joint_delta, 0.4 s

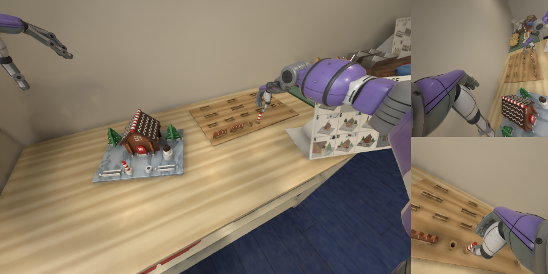R joints 98 68 -79 66 77 -46 16, 588 -524 111, -1 1 -100, 97 -25 -1, 27, tips 15 25 124, 24 68 125, 7 68 125, -10 40 66. L joints 106 33 -39 70 82 -80 -21, 650 151 374, 17 -20 -97, -63 74 -26, 96, tips 15 12 123, 21 -106 124, 4 -106 125, -13 -107 122. Torso joints 428. Base. Camera 161 -35 512, 64 -30 -71, -43 -91 0

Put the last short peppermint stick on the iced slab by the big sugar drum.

R502496487477510517492501t500500500i500500500m500500500r500500500 L501500500499500500500500
